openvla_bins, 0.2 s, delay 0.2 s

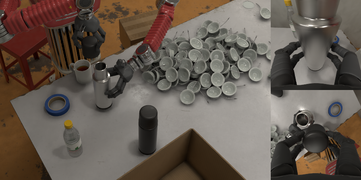R -184 -187 1517, 1 63 78, -98 -15 13, 56, tips 19 -36 146, 18 36 146, -18 36 146, -18 -36 146. L -138 -9 1652, -78 63 -2, -54 -65 53, 65, tips 19 40 146, 18 -41 146, -18 -41 146, -18 40 146. Camera 1402, -1 -63 -78

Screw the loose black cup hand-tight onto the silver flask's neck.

135 138 123 115 132 121 83 128 128 128 128 128 128 128 128 128 128 128 128 128 128 128 128 128 128 103 128 128 128 128 128 128 128 128 128 128 128 128
